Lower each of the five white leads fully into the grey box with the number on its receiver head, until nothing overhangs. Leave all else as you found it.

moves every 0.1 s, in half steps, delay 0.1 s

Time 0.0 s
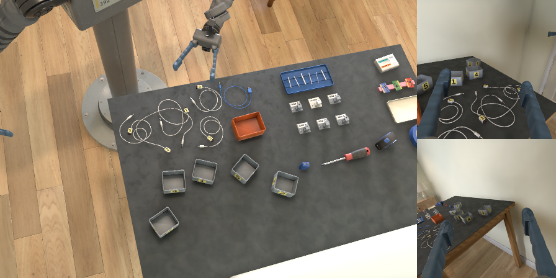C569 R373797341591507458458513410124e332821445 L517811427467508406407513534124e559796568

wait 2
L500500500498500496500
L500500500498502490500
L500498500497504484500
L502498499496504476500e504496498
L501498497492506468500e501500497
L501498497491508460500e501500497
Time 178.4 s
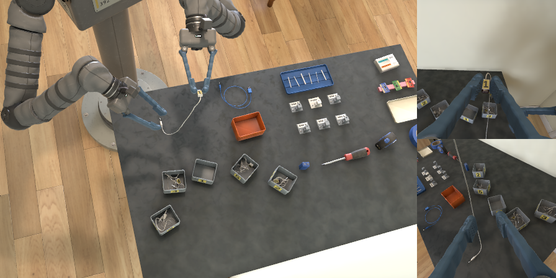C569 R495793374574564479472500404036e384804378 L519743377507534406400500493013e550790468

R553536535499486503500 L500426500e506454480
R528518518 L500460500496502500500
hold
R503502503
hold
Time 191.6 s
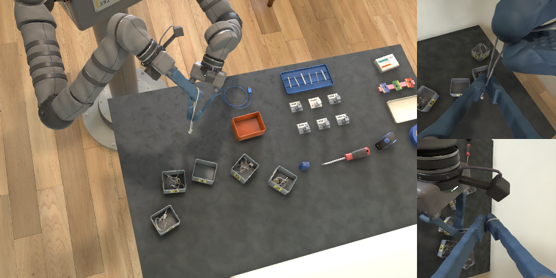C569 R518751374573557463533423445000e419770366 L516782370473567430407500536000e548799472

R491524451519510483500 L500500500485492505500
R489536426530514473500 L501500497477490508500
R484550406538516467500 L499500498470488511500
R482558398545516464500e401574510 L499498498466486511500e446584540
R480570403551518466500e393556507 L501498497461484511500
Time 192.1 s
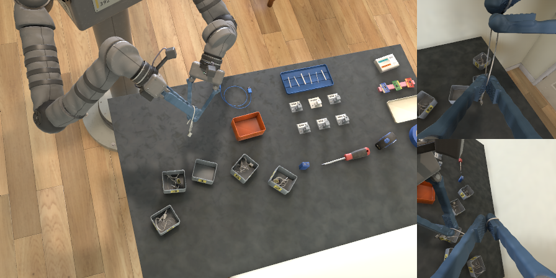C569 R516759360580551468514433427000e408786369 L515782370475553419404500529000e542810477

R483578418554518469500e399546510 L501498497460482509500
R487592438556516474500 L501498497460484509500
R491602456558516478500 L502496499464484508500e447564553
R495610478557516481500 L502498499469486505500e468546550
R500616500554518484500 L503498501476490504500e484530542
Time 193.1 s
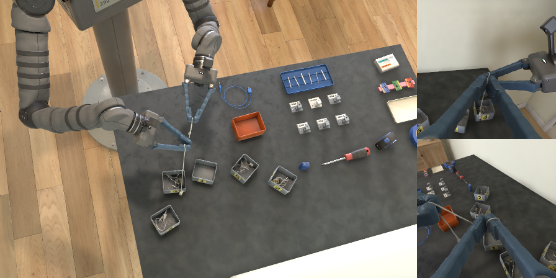C569 R516799358587545482481499402000e389814384 L516783369486522404401500515000e530827491

R515564572
R511550548500502504500
R509534529
hold
hold
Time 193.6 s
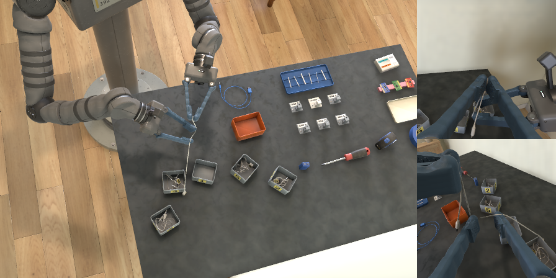C569 R518808368587546481478501402028e391821391 L516781370485521403401500515000e531827491

hold
hold
hold
hold
hold
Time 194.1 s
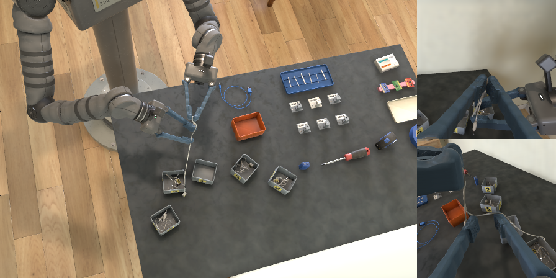C569 R518808368586546481479500402028e391821391 L516781370485521403401500515000e531827491

hold
R500500500
hold
hold
L500494496e512492497
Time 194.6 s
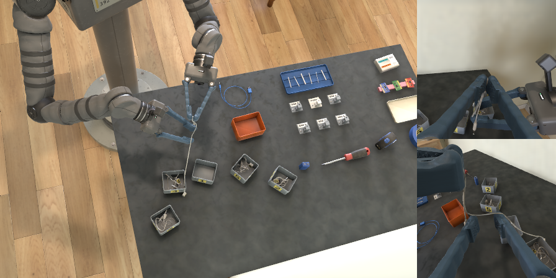C569 R518808368586546481479500402028e391821391 L516781370485521403401500515000e531827491

L500486491e523482492
R496500500 L499470483e539466480
R490500502500500500503 L500454476499502498500e540458467
R473500503501500502503 L500442471500504500500e532452455
R460496503502500504503 L499440470
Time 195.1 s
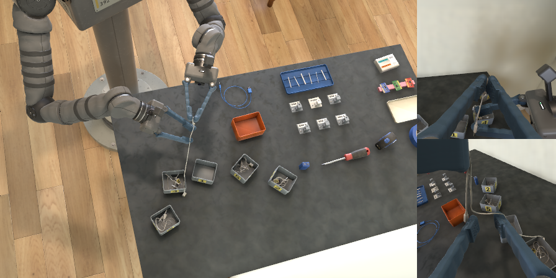C569 R517808368586547481478500402028e390821391 L516776367485521403401500515000e536823489

R448484493501502508503 L499448474
R445468481503504512503 L499458478500502500500
R448452467504506518503e484440446 L501476487
R450440457505506522503e498424433
R457438454506506524503e505418434
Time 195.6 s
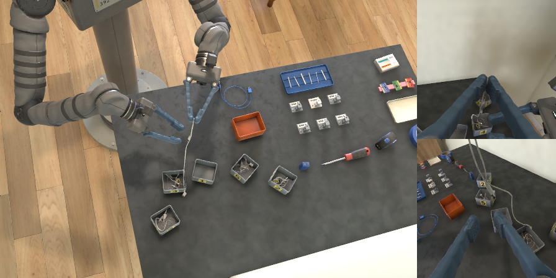C569 R506802365582553480476500403028e384815386 L516767362483521404402500517000e540815480

R463444457505506522500e506420440
R473458470505504515500e507440457
R483474481503502512500
hold
hold
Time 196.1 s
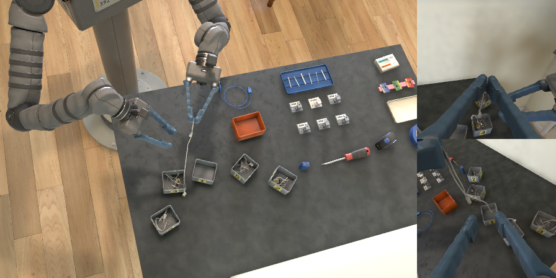C569 R500793358574564479473500404031e384800375 L516767362483521404402500517000e540815480

hold
hold
hold
hold
hold
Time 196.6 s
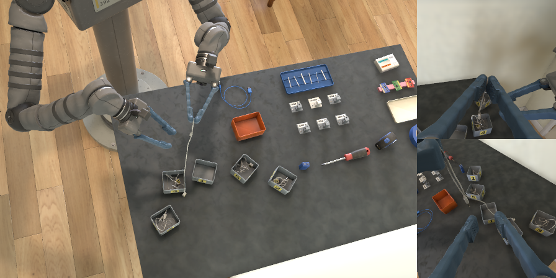C569 R500792358574564479473500404031e385800375 L516767362483521404402500517000e540815480

R502502499500500500491
R510508498
R523518496
R545528493
R564536491
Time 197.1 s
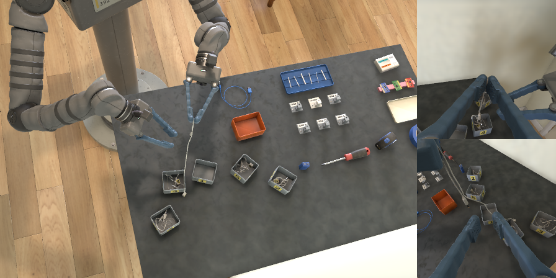C569 R503795357574564479473500404022e387801375 L516767362483521404402500517000e540815480

R572532489
R567524487499500498478
R546512490
R527504492
hold
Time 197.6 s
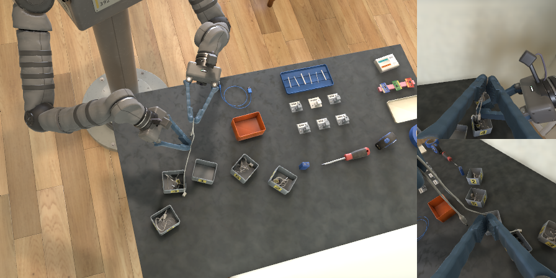C569 R515800355574564480473500404000e397804377 L516767362483521404401500517000e539815480

hold
hold
hold
Le521490508
Le558464522
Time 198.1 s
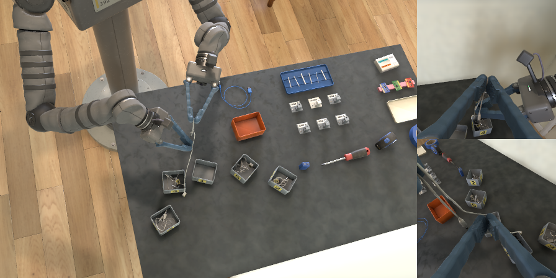C569 R516799354574564479473500404000e398804377 L516767362483521404402500517000e540815480

L500498500e592436533
Le605416538
Le601406538
L501502502e591400536
Le581396534
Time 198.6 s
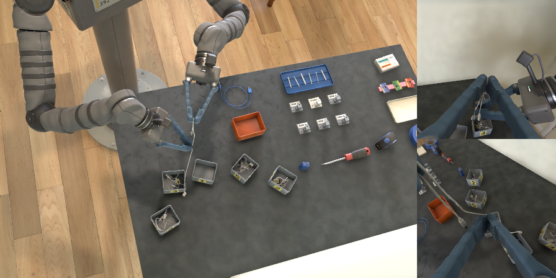C569 R516799355574564479473500404000e398804377 L515766362484521404401500517000e559798487

Le572392529
Le561390523
Le551390521
Le542390516
Le533392514
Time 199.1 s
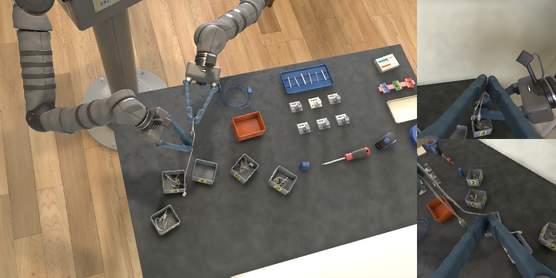C569 R516799355574564479473500404000e398804377 L516766362483520404401500517000e570781491

Le526394510
Le519396507
Le513398505
Le506400504
Le501404502
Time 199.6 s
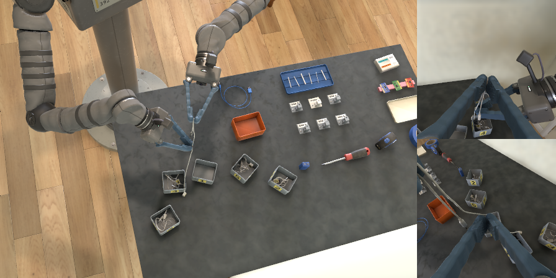C569 R516799355574564479473500404000e398804377 L516766362483520404401500517000e575755493

Le496406500
Le492408497
Le487410495
Le482412495
Le479414492
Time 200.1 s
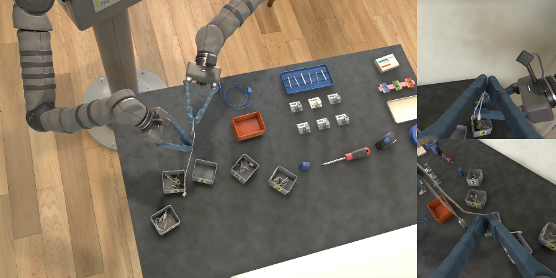C569 R516799355574564479473500404000e398804377 L516766362483520404402500517000e574737492

Le477422493
hold
R501500497 L503500497
R502498490 L508500488502500499500
R502494479e504500500 L514498472
